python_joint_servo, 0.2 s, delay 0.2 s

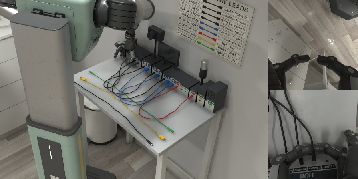R joints 71 2 -107 40 -67 9 71, 583 -60 30, -12 9 -99, 51 86 1, 0, tips 0 -10 129, 23 78 145, 0 7 131, -23 78 145. L joints 60 72 -114 132 -64 -50 165, 224 368 62, 3 22 -98, -95 -30 -10, 14, tips 0 17 129, 23 -103 129, 0 -15 131, -23 -101 131. Torso joints 866. Base. Camera -1046 -684 1156, 75 26 -61, 35 -94 2
right.servo_j([1.240, 0.038, -1.859, 0.691, -1.161, 0.154, 1.236])
right.gripper.move(0.000)
right.move_thumb(0.000, -0.010, 0.129)
right.move_index(0.023, 0.078, 0.145)
right.move_middle(0.000, 0.007, 0.131)
right.move_ring(-0.023, 0.078, 0.145)
left.servo_j([1.049, 1.259, -1.991, 2.312, -1.112, -0.865, 2.879])
left.gripper.move(0.014)
left.move_thumb(0.000, 0.017, 0.129)
left.move_index(0.023, -0.103, 0.129)
left.move_middle(0.000, -0.015, 0.131)
left.move_ring(-0.023, -0.101, 0.131)
torso.move(0.866)
base.move(0.000, 0.000, 0.000)

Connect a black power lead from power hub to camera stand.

right.servo_j([1.249, 0.098, -1.846, 0.839, -1.128, 0.032, 1.283])
right.move_thumb(0.000, 0.003, 0.120)
right.move_middle(0.000, -0.015, 0.116)
left.servo_j([1.049, 1.257, -1.990, 2.312, -1.116, -0.865, 2.885])
left.move_index(0.023, -0.103, 0.128)
left.move_ring(-0.023, -0.103, 0.128)
